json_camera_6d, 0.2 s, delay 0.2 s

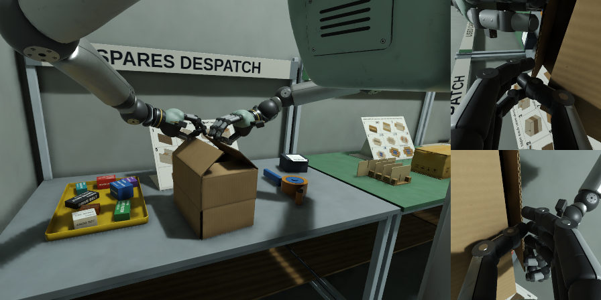R -28 -46 785, -79 42 -46, -22 -88 -42, 0, tips 0 -6 144, 23 3 147, 0 8 148, -23 3 147. L -87 -66 851, 76 19 62, -30 95 7, 0, tips 0 -3 140, 23 2 144, 0 -12 150, -23 2 144. Base. Camera 1247, 3 -97 -25
{"right": {"position": [-0.028, -0.046, 0.785], "rotation": [0.578, 0.229, -0.784, -0.224, -0.879, -0.422], "gripper": 0.000, "thumb": [0.000, -0.006, 0.144], "index": [0.023, 0.003, 0.147], "middle": [0.000, 0.008, 0.148], "ring": [-0.023, 0.003, 0.147]}, "left": {"position": [-0.087, -0.066, 0.851], "rotation": [0.578, 0.238, -0.780, -0.300, 0.952, 0.068], "gripper": 0.000, "thumb": [0.000, -0.003, 0.140], "index": [0.023, 0.002, 0.144], "middle": [0.000, -0.012, 0.150], "ring": [-0.023, 0.002, 0.144]}, "base": [0.000, 0.000, 0.000]}

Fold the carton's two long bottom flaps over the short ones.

{"right": {"position": [-0.044, -0.015, 0.781], "rotation": [0.578, 0.233, -0.782, -0.265, -0.853, -0.450], "gripper": 0.000, "thumb": [0.000, 0.018, 0.128], "index": [0.023, -0.011, 0.139], "middle": [0.000, -0.012, 0.138], "ring": [-0.023, -0.011, 0.139]}, "left": {"position": [-0.074, -0.040, 0.869], "rotation": [0.583, 0.240, -0.776, -0.346, 0.938, 0.031], "gripper": 0.000, "thumb": [0.000, 0.000, 0.142], "index": [0.023, -0.001, 0.145], "middle": [0.000, 0.000, 0.145], "ring": [-0.023, -0.001, 0.145]}, "base": [0.000, 0.000, 0.000]}
